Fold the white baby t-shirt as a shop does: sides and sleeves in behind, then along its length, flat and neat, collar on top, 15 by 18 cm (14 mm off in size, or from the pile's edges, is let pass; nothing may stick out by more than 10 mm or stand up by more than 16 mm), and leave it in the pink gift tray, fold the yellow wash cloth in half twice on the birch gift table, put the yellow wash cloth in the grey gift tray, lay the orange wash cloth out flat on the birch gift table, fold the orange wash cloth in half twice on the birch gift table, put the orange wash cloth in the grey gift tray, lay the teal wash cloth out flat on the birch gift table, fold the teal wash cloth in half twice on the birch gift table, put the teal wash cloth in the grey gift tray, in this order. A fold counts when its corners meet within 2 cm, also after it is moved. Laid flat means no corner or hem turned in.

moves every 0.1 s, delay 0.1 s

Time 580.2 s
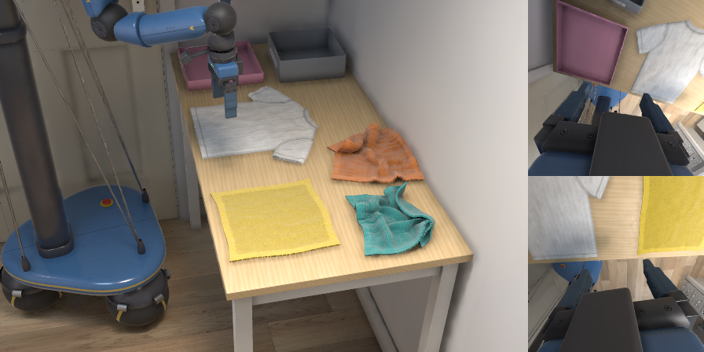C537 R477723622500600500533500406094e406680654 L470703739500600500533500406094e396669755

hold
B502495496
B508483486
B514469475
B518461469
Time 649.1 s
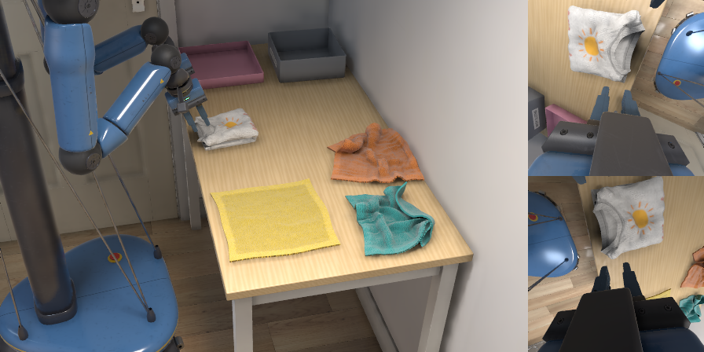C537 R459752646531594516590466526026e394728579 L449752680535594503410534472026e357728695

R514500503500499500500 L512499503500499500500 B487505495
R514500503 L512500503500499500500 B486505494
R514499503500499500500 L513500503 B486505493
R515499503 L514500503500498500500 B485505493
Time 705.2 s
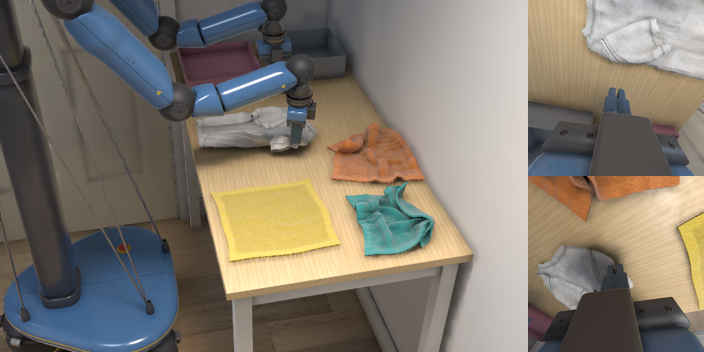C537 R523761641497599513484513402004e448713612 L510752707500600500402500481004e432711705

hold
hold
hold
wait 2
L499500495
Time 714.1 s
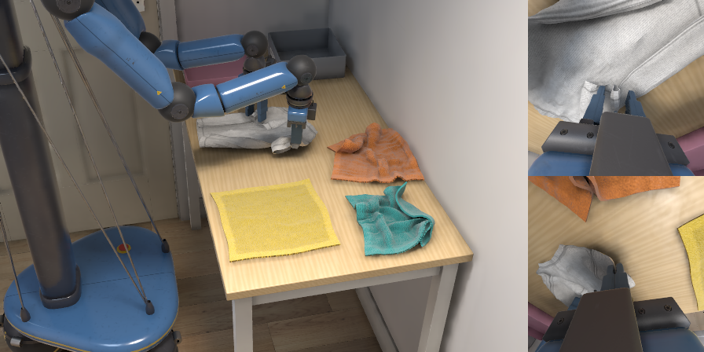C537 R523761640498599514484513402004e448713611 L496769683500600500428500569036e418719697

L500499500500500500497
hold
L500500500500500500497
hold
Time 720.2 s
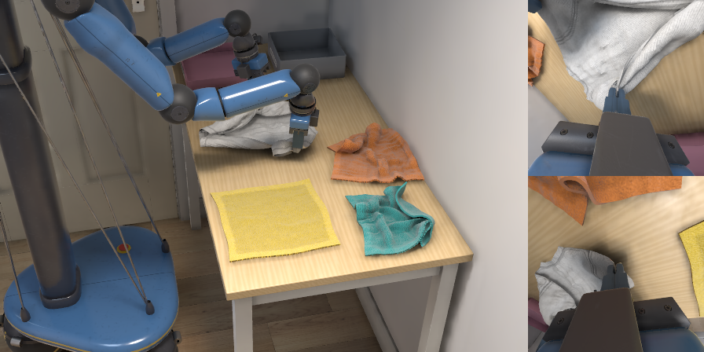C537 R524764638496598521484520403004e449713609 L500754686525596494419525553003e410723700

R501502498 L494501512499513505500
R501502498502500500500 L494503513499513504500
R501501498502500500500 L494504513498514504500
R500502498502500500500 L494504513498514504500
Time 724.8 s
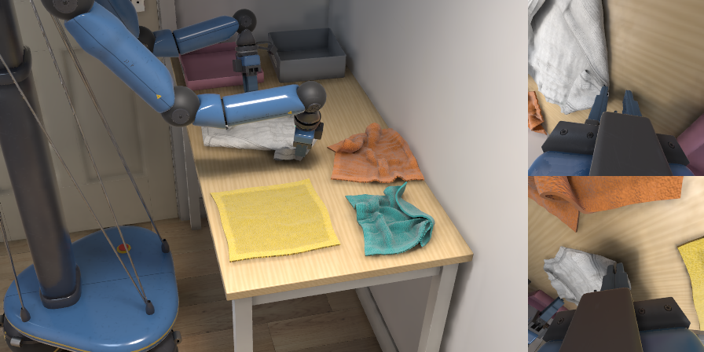C537 R526768635493594533484532407004e451712605 L493769710508591459469542585029e411722713

L498493507501494503500
L498490510502492504500
L498489510502489505500
L498489507502487505500
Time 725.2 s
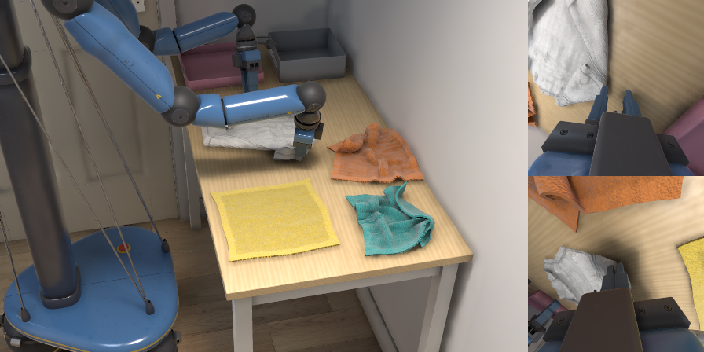C537 R526768635493594533484532407004e451712605 L492766713508592461458538582029e411722714

L499490504502487504500
L500492501503487504500
L500493500503486503500
L500493499503486503500
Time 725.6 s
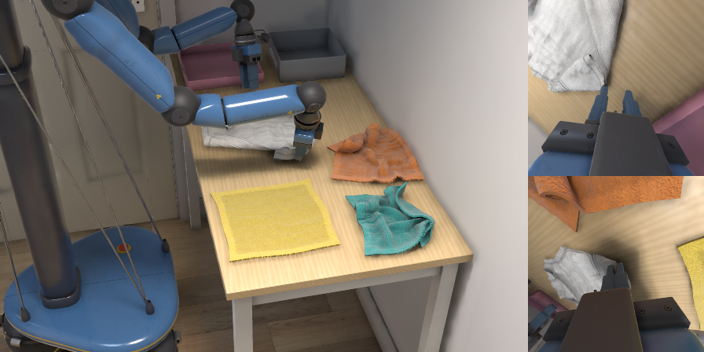C537 R526768635493594533484532407004e451712605 L492762715509594467440532573029e411722713

L500493500503487503500
L501493499503487502500
L501494499503486502500
L501494499502486503500
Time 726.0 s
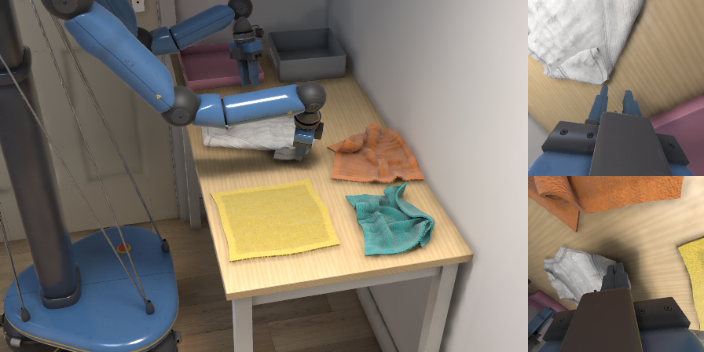C537 R526768635493594533484532407004e451712605 L492759715513596474423526558029e410723712

L501494499502486503500
L501494498503487503500
L501494497503487503500
L502494497503486502500
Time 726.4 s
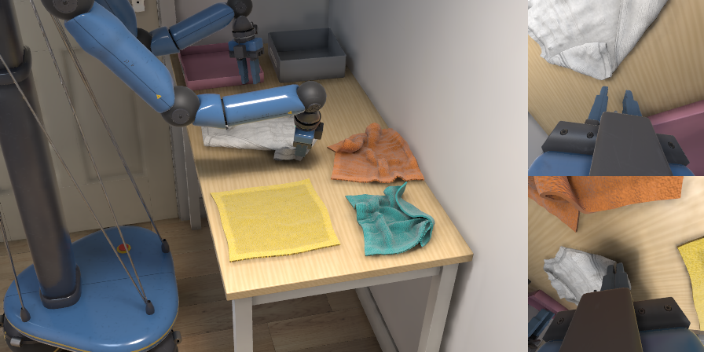C537 R526768635493594533484532407004e451712605 L493757714513597480412521544029e410723711

L502495497503486502500
L502496496503486503500
L503496495503486503500
L503496495503487503500
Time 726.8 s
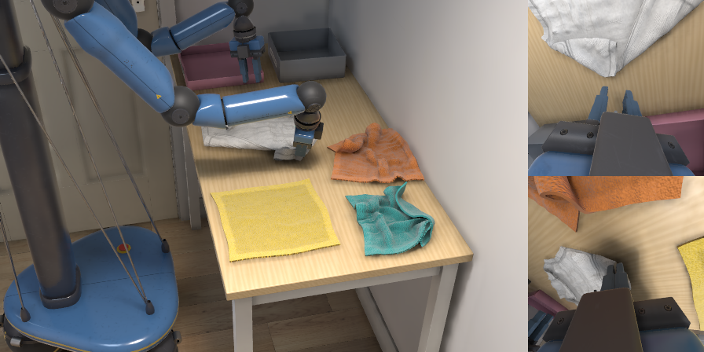C537 R526768635493594533484532407004e451712605 L494754712513598487404516524029e411722709

L503497494503487503500
L503497493503486502500
L503497492503486502500
L503497492502486502500
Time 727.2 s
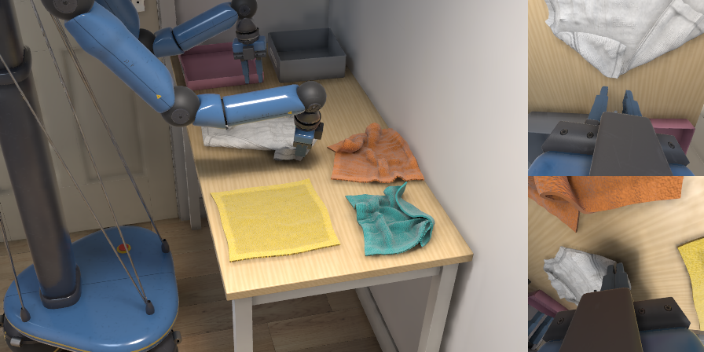C537 R526768635493594533484532407004e451712605 L495753709511599495401511502029e414721706

L504498491502487503500
L504499491502489503500
L503499492502491502500
L502500494502493501500
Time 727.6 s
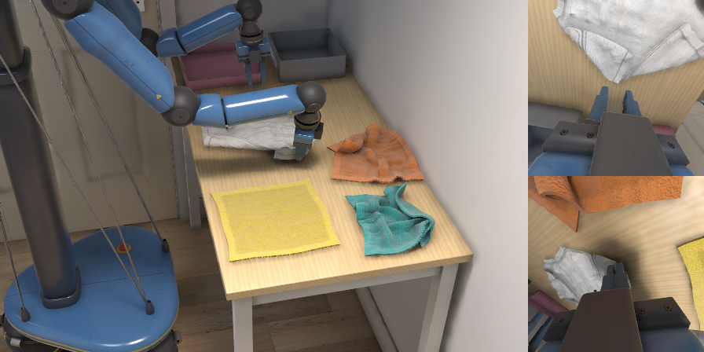C537 R526768635493594533484532407004e451712605 L497752706508600500401507486029e417720705

L501500496501496500500
L500499499500498500500
hold
hold
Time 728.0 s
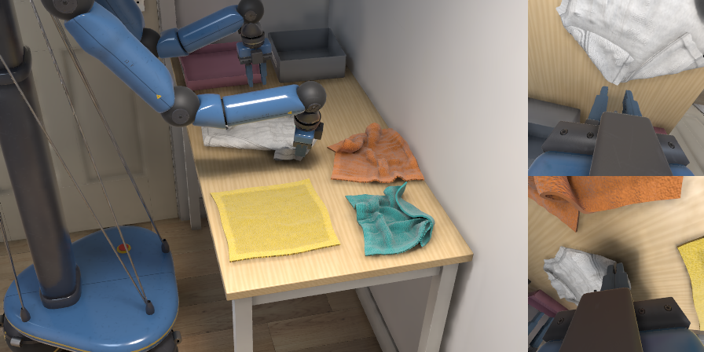C537 R526768635493594533484532407004e451712605 L497752704507600501402507480029e418720704

L501500499500500500505
L504501493
L507501485
L511503477
L514507471
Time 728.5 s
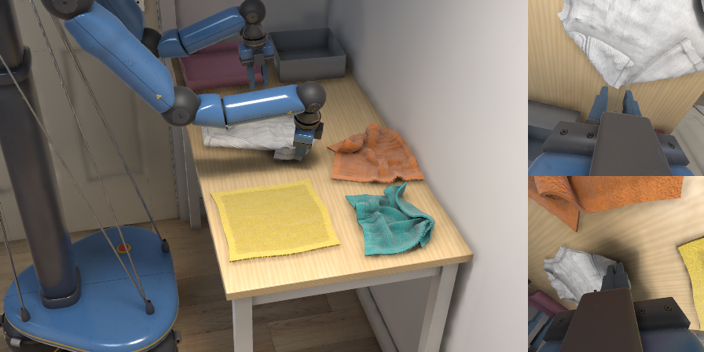C537 R526768635493594533484532407004e451712605 L499753701507600501402507480030e419719703

L516511469
L518514469
L519518470
L518521473
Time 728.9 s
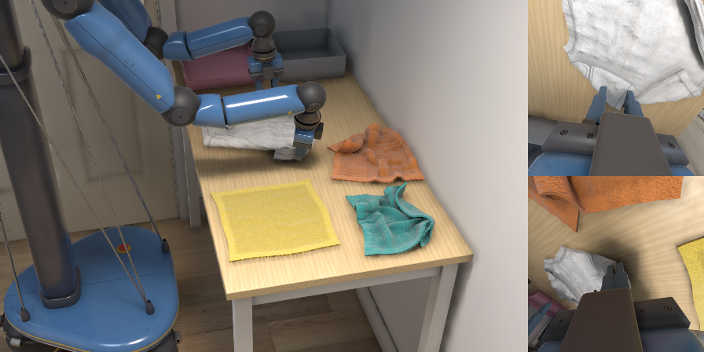C537 R526768635493594533484532407004e451712605 L507759687507600502402507480034e426714696

L515523479
L513524485
L508522493
L503517500
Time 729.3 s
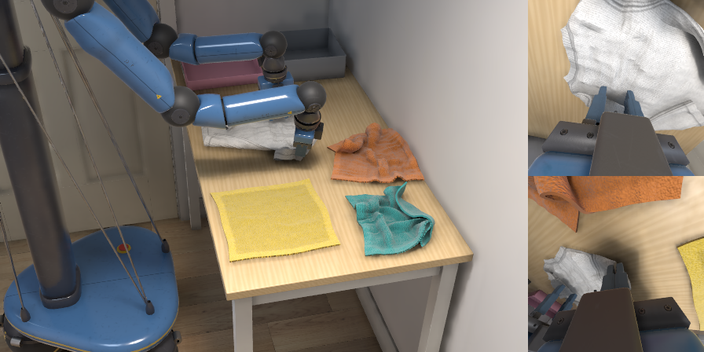C537 R526768635493594533484532407004e451712605 L513768678506600502402507480034e431711693

L500509506
L499502510
R500499500 L498500514
L497500517
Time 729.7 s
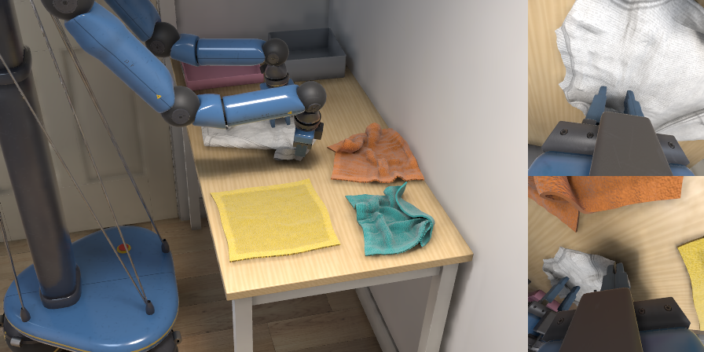C537 R526768635493594533484532407004e451712605 L514772680507600501402507480034e431711694

L497500520
L497500523
L498500524
L498500524
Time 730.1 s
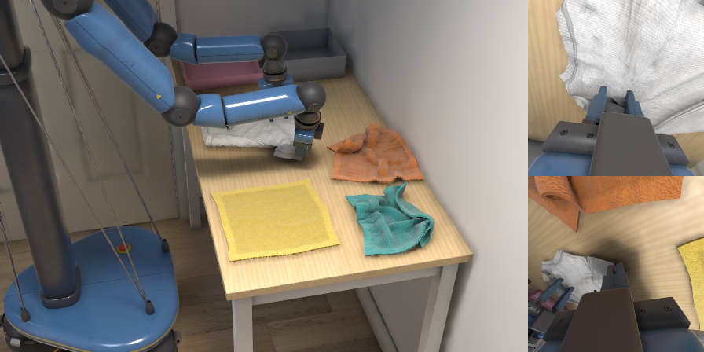C537 R526767635493594534484532407004e451712605 L513772689507600501402507480034e429713698

L498500523
L499500523
L499500524
L499500523
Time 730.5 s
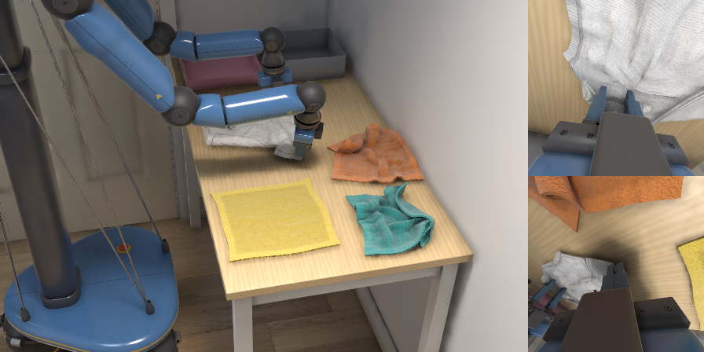C537 R526767635493594533484532407004e451712605 L512772699507600501402507480034e428714702

L499500523
L498500523
L498500523
L498500524
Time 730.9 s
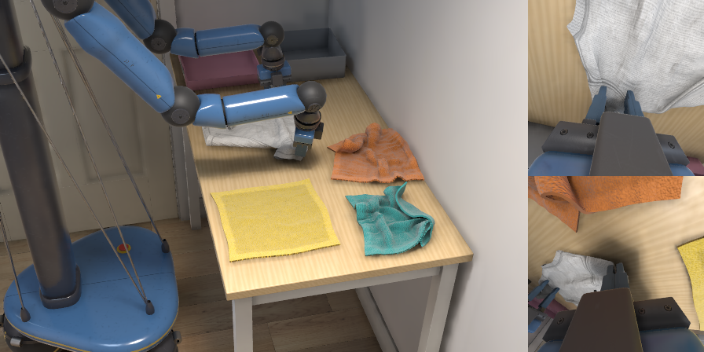C537 R526767635493594533484532407004e451712605 L512772709507600501402507480034e428714706

L497500524
L497500523
L497500523
L496499522
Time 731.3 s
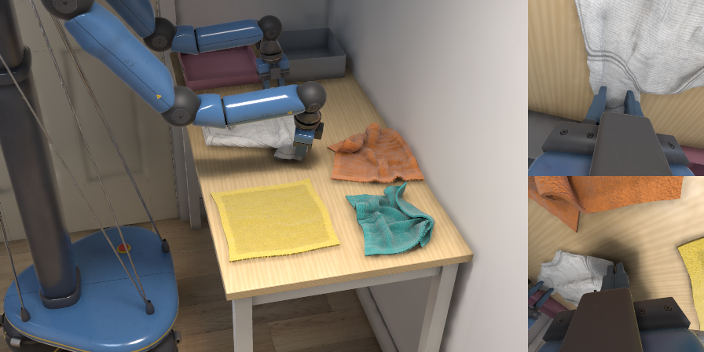C537 R526767635493594533484532407004e451712605 L510773721507600501402507480034e427714711

L493497523
L491494522
L492491513
L493488503
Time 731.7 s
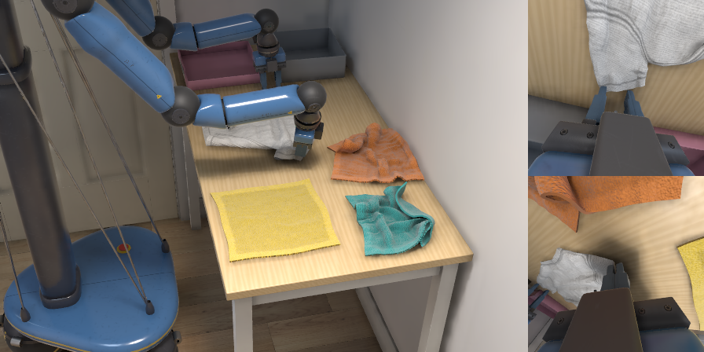C537 R526767635493594533484532407004e451712605 L508771730507600501402507480034e425715714

L494484498
L494481497
L493479497
L493479496
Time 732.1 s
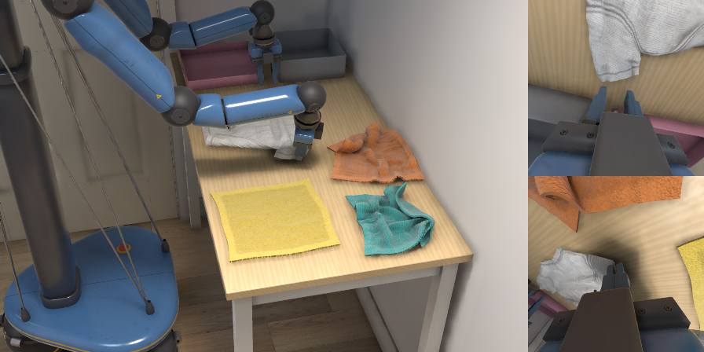C537 R526767635493594533484532407004e451712605 L505765730507600501402507480034e423716713

L495482497
L497486497
L498492498
hold
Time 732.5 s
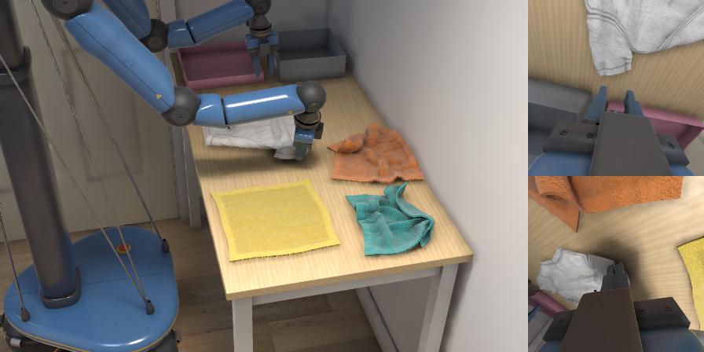C537 R526767635493594533484532407004e451712605 L503757729507600501402507480034e422717713

hold
hold
R500502498500500500522
R501504495
R501505494
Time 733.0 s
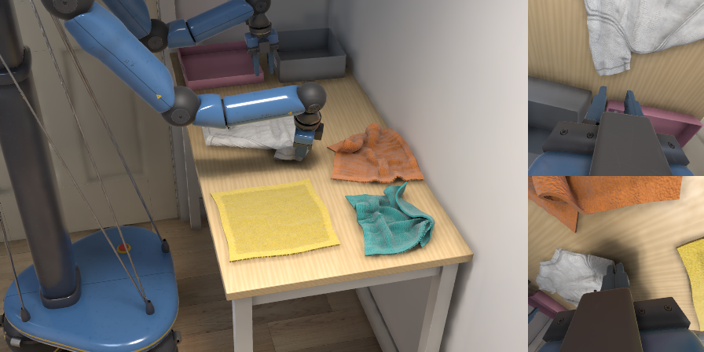C537 R526768634493594533484532407004e451712605 L503756729507600501402507480034e422717713

R501504495
R500503497
hold
hold
